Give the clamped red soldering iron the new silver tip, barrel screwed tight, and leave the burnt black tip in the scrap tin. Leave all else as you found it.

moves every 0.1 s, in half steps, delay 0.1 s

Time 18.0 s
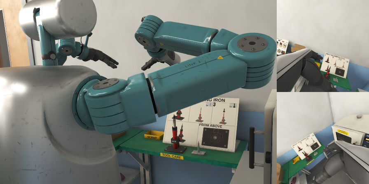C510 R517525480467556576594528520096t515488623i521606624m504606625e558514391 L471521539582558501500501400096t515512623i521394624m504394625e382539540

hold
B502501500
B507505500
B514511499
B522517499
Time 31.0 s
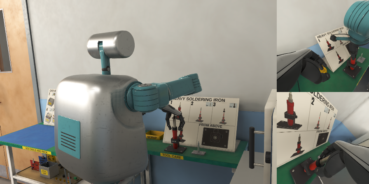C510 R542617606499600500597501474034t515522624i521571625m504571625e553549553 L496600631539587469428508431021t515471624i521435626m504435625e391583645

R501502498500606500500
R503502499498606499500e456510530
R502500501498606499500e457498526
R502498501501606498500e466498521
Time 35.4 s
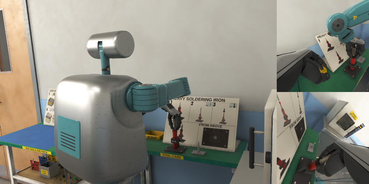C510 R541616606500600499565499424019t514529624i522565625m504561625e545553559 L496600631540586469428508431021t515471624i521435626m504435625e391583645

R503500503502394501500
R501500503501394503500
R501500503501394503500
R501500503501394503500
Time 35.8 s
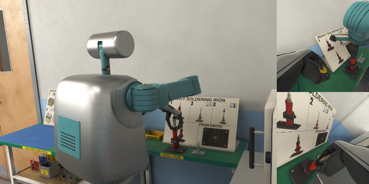C510 R541616605501600499600499491019t514529624i522564625m504561625e556551551 L496600631539586469428508431021t515471624i521435626m504435625e391583645

R499500502501392503500t504514496
R499500502501392503500
R499500502501394503500
R497500501501394503500
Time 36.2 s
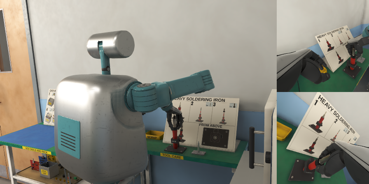C510 R542616606501600499577500564019t515528624i522564625m505560625e567545537 L496600631540586469428508431021t515471624i521435626m504435625e391583645

R496500500500396504500t502515496m500498499
R496500500499398504500
R496500499501412503500
R496500499501430503500t501513497m500497499
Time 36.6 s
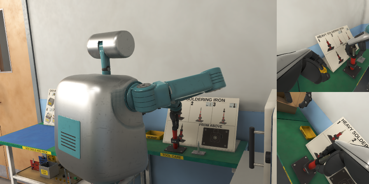C510 R542616606501600499512501599019t516529624i522565625m504560625e573541523 L496600631539586469428508431021t515471624i521435626m504435625e391583645

R496500500502456501500t501505499i499496499m500498500
Rt500499500i500499500m500499500
R496500499499512502500t500499500i500501500m500501500
R496500499497540501500t500499500i500502500m500502500
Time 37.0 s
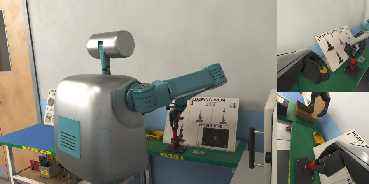C510 R542616606501600500478500598020t516528624i521566625m504561625e573538522 L496600631539586469428508431021t515471624i521435626m504435625e391583645

R496502499498568499500t501498500i500502500m500503500
R498500499500592500500t501496500i500504500m500504500
R499498502503606499500t500497500m501503499
R501498503503610499500t500499500i500502500m501502499
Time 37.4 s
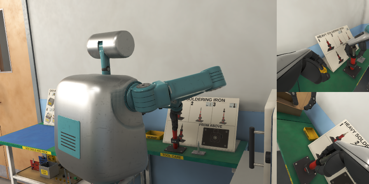C510 R541617606500600499522502598027t516525624i522569625m504565626e573542524 L496600631539586469428508431021t515471624i521435626m504435625e391583645

R499498502501608498500i500499500m500504500
R500498500501608498500t500499500i500499500m500504500
R500496500501610498500t499499500i499500500
R499498502501610498500i500501500m500502500
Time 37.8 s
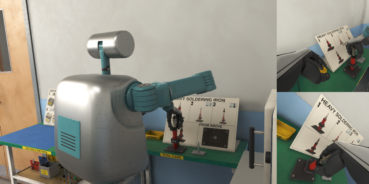C510 R541617606499600499584501554030t516524624i522570625m504569625e566546539 L496600631539586469428508431021t515471624i521435626m504435625e391583645

R499498502499608497500i500501500e441518569
R500498500499606497500e439492562
R500498500501606498500
R500498500501606498500e455538538
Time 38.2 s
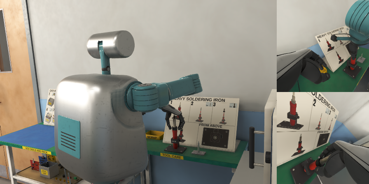C510 R541616606499600500598501478032t515523624i521571625m504571625e554549553 L496600631539586469428508431021t515471624i521435626m504435625e391583645

R500500500500606500500
R503502499498606499500e454516529
R502500501499606497500e455498527
R502498501501606498500e463498522
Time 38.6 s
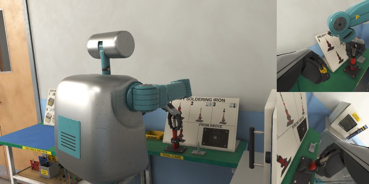C510 R541616606499600500554500416033t515523624i521571625m504571625e544555560 L496600631539586469428508431021t515471624i521435626m504435625e391583645

R502500501500604500500
R502500501500604500500
R500502500500606500500
R503500499501606498500
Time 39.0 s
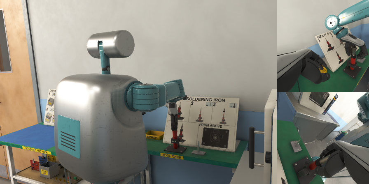C510 R541616606500600500479500402033t515523624i521571625m504571625e538557563 L496600631539586469428508431021t515471624i521435626m504435625e391583645

R503500499501606498500e572500453
R503500499500606500500
R501500498502606501500
R501500498502606501500
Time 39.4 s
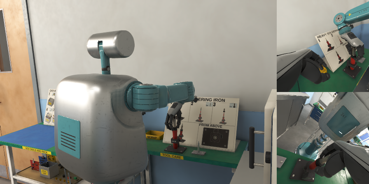C510 R542616606501600500416500445033t515523624i521571625m504571625e551558555 L496600631539586469428508431021t515471624i521435626m504435625e391583645

R501500498502606501500
R500500500502606501500
R500500500502606501500
R499498497502606501500i500499500e544466416
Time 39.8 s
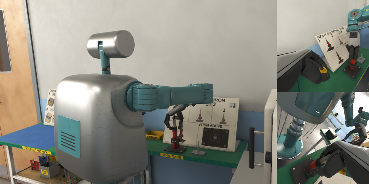C510 R542616606501600500402501520033t515523624i521571625m504571625e568558536 L496600631540586469428508431021t515471624i521435626m504435625e391583645

R499498497502592501500t500504500i500495500m500496500
R498498499502572501500
R498500499501544503500t500504500i500495500m500496500
Rt500503500i500495500m500496500
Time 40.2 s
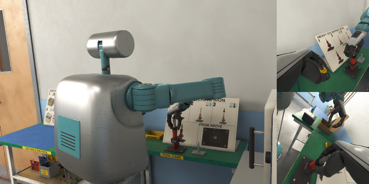C510 R542616606501600499435501576027t515526624i521567625m505568625e574550522 L496600631539586469428508431021t515471624i521435626m504435625e391583645

Rt500499500i500498500m500496500
Ri499500500m500496500
Rm500496500
R500502500500484500500i500498499m500501500
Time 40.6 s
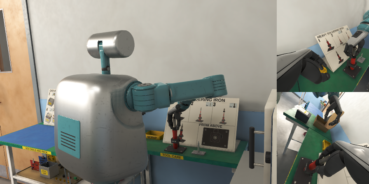C510 R541616606500600500441500581024t515525624i521566626m505564625e575549521 L496600631539586469428508431021t515471624i521435626m504435625e391583645

R501502498501460498500t501506499i500494498m500499499
R501502498501432498500t501509498i500493498
R501500498498408499500
R501500498498396499500t501507498i500492498m500497499
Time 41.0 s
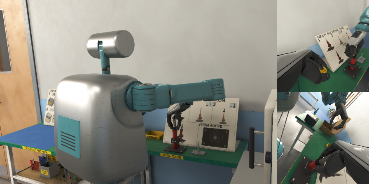C510 R542616606501600500422500562021t515528624i521565625m504563625e573553525 L496600632539586469428508431021t515471624i521435626m504435625e391583645

R500500500500394500500t501508498i500490498
R501500498500392500500t501510498i500489497m500496499
R501500498500392500500t501512497i499488497
R503500499499394497500
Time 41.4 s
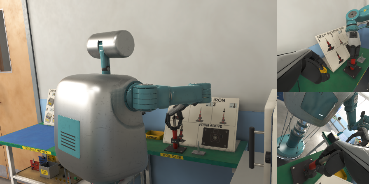C510 R541616606500600501400500490020t515528624i521565625m504563625e562558543 L496600631539586469428508431021t515471624i521435626m504435625e391583645

R503500499499394497500i499489497
R503500499499394497500t501513497
R504500500501394498500
R504500500501394498500
